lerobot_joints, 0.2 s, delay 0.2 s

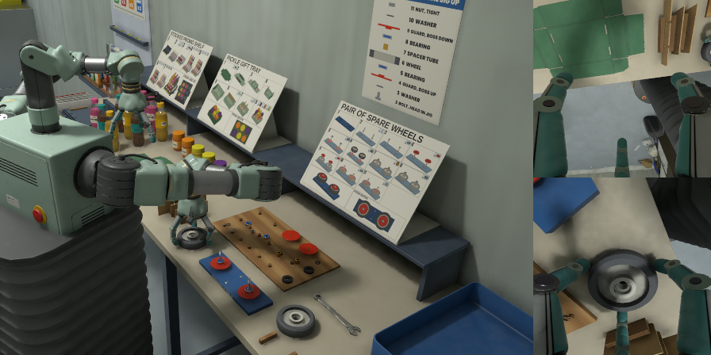R joints 79 37 -101 124 -137 96 145, 377 -140 15, 0 1 -100, -11 99 1, 100, tips 0 -59 147, 50 29 147, -50 29 147. L joints 108 40 -95 104 -113 114 -64, 478 193 250, 0 0 -100, 0 -100 0, 142, tips 0 82 147, 71 -41 147, -71 -41 147. Torso joints 409. Base. Camera -640 -1026 923, 76 46 -46, 54 -84 4
{"right_j1.pos": 78.7, "right_j2.pos": 37.1, "right_j3.pos": -101.4, "right_j4.pos": 124.3, "right_j5.pos": -137.2, "right_j6.pos": 95.7, "right_j7.pos": 144.5, "right_grip.pos": 70, "right_thumb_x.pos": 0.0, "right_thumb_y.pos": -58.8, "right_thumb_z.pos": 146.7, "right_index_x.pos": 49.8, "right_index_y.pos": 28.8, "right_index_z.pos": 146.8, "right_middle_x.pos": -49.6, "right_middle_y.pos": 28.8, "right_middle_z.pos": 146.8, "left_j1.pos": 107.7, "left_j2.pos": 40.0, "left_j3.pos": -94.6, "left_j4.pos": 104.2, "left_j5.pos": -113.1, "left_j6.pos": 114.2, "left_j7.pos": -63.7, "left_grip.pos": 100, "left_thumb_x.pos": 0.0, "left_thumb_y.pos": 82.0, "left_thumb_z.pos": 146.6, "left_index_x.pos": 71.1, "left_index_y.pos": -41.0, "left_index_z.pos": 146.5, "left_middle_x.pos": -71.1, "left_middle_y.pos": -41.0, "left_middle_z.pos": 146.5, "t1.pos": 409.4, "forward.pos": 0.0, "left.pos": 0.0, "turn_left.pos": 0.0}

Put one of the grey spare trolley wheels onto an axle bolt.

{"right_j1.pos": 78.7, "right_j2.pos": 37.1, "right_j3.pos": -101.4, "right_j4.pos": 124.3, "right_j5.pos": -137.2, "right_j6.pos": 95.8, "right_j7.pos": 144.5, "right_grip.pos": 56, "right_thumb_x.pos": 0.0, "right_thumb_y.pos": -40.8, "right_thumb_z.pos": 146.1, "right_index_x.pos": 28.8, "right_index_y.pos": 16.5, "right_index_z.pos": 144.8, "right_middle_x.pos": -28.5, "right_middle_y.pos": 16.5, "right_middle_z.pos": 144.7, "left_j1.pos": 107.7, "left_j2.pos": 40.0, "left_j3.pos": -94.6, "left_j4.pos": 104.2, "left_j5.pos": -113.1, "left_j6.pos": 114.2, "left_j7.pos": -63.7, "left_grip.pos": 100, "left_thumb_x.pos": 0.0, "left_thumb_y.pos": 82.0, "left_thumb_z.pos": 146.6, "left_index_x.pos": 71.1, "left_index_y.pos": -41.0, "left_index_z.pos": 146.5, "left_middle_x.pos": -71.1, "left_middle_y.pos": -41.0, "left_middle_z.pos": 146.5, "t1.pos": 409.4, "forward.pos": 0.0, "left.pos": -0.1, "turn_left.pos": 0.0}
